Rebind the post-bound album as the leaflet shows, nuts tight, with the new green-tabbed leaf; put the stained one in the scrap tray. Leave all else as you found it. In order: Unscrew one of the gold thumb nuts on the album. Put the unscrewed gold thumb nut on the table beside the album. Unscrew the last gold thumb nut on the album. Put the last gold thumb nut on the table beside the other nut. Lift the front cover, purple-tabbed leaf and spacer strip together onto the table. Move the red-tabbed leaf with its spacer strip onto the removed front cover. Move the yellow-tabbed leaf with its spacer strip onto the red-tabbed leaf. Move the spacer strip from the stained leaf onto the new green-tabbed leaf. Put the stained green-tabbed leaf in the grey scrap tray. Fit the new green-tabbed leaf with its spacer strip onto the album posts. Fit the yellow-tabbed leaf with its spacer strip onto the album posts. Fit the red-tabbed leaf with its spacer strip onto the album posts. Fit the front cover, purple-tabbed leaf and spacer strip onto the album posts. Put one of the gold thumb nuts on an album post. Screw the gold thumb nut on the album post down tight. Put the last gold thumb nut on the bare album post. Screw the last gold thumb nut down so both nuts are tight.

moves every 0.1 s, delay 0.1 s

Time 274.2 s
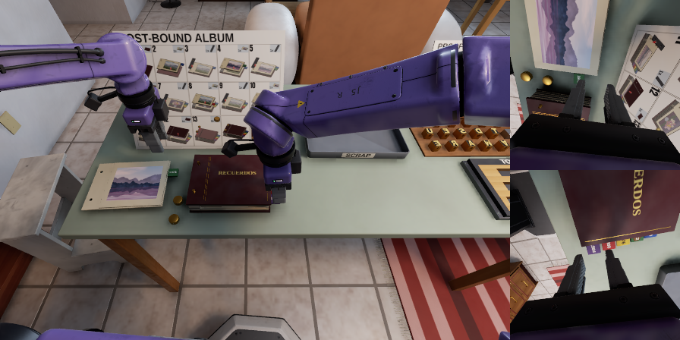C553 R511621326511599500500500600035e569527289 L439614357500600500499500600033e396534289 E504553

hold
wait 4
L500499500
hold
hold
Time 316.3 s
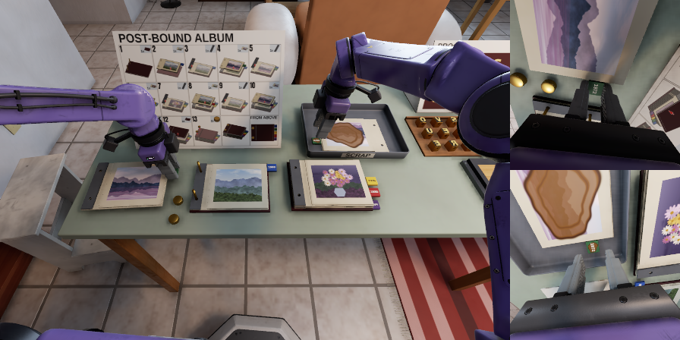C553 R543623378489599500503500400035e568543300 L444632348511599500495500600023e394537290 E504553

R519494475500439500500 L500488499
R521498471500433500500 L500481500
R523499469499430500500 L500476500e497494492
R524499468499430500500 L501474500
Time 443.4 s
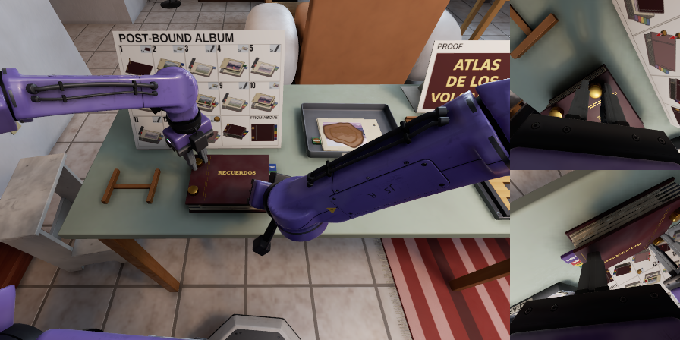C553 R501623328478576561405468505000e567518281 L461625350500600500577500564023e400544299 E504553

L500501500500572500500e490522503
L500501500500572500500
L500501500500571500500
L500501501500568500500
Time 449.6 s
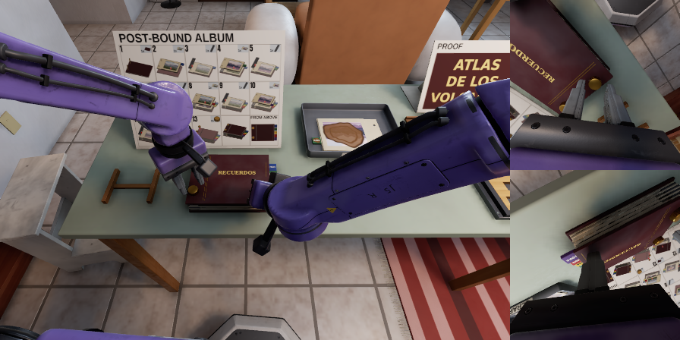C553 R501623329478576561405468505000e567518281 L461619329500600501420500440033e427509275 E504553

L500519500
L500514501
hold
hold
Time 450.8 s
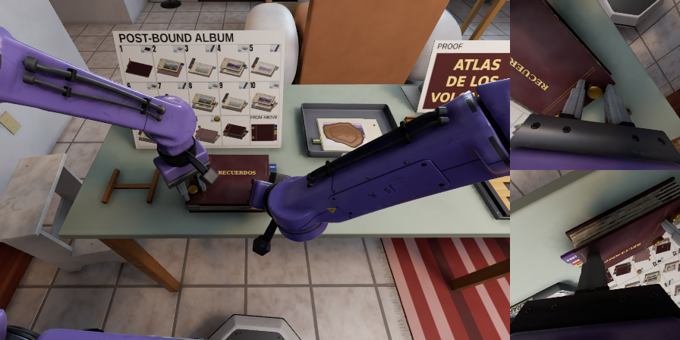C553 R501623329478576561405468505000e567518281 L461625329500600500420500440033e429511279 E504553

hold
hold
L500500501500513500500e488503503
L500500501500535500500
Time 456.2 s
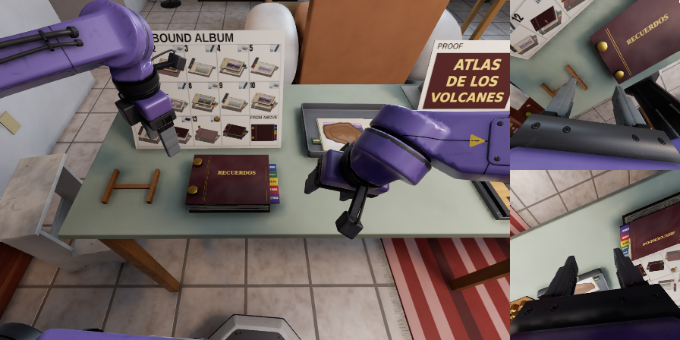C553 R534603315490595529402485514060e606524259 L450597342501600499571499429061e386545287 E504553

R539495487e525526487
Re512512492
hold
hold
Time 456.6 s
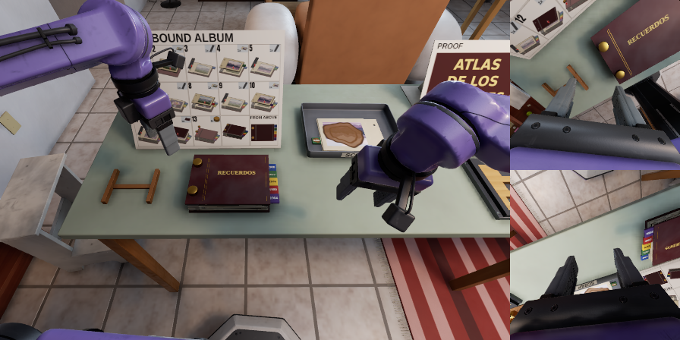C553 R546602311493598517402490515060e617534254 L449597342500600500571500429061e386545287 E504553

R501500499499500499500
R501500500
hold
hold
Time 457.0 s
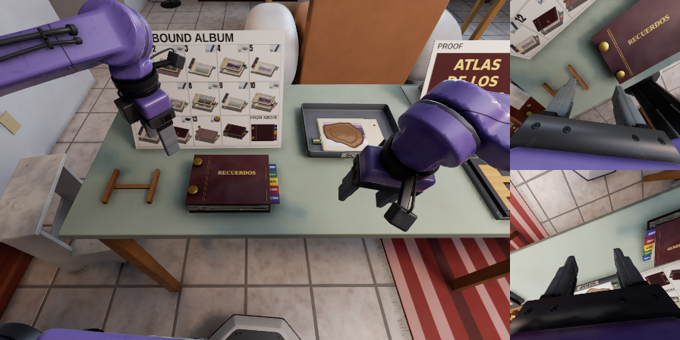C553 R547602311494599516402492515060e617534254 L449597342500600500571500429061e386545287 E504553

hold
hold
L500500499
hold
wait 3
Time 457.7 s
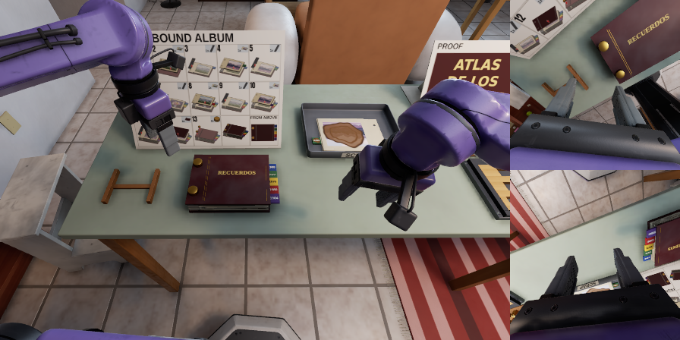C553 R547602311494599516402492515060e617534254 L449597342500600500571500429061e386545287 E504553

hold
hold
hold
hold
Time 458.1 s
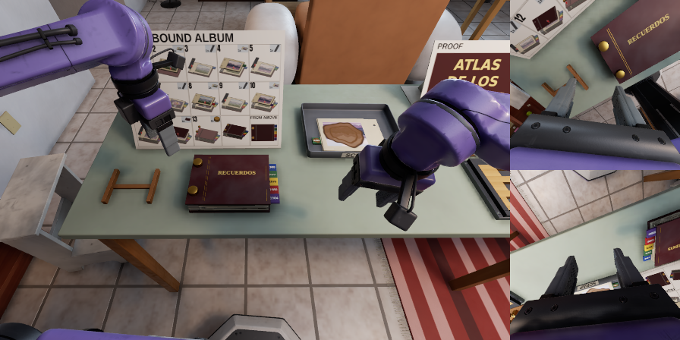C553 R547602311494599516402492515060e617534254 L449597342500600500571500429061e386545287 E504553

hold
hold
hold
hold
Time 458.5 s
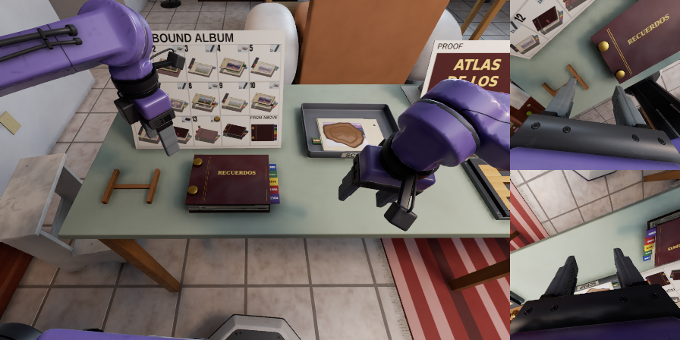C553 R547602311494599516402492515060e617534254 L449597342500600500571500429061e386545287 E504553

done
